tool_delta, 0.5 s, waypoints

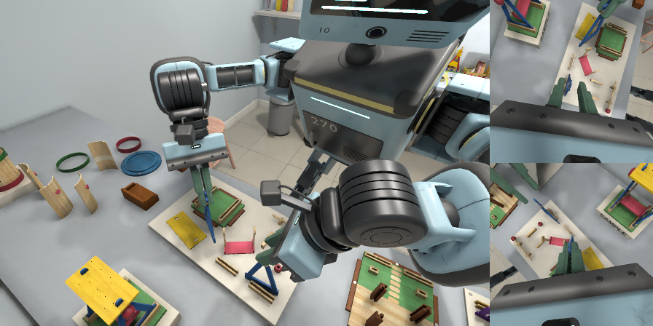R -70 350 309, 19 87 -46, -92 0 -39, 3. L 47 361 208, -44 86 24, 48 0 88, 25. Base. Camera 1326, 1 64 77, 100 -2 0

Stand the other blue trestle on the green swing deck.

R428482459466500559497 B500500500
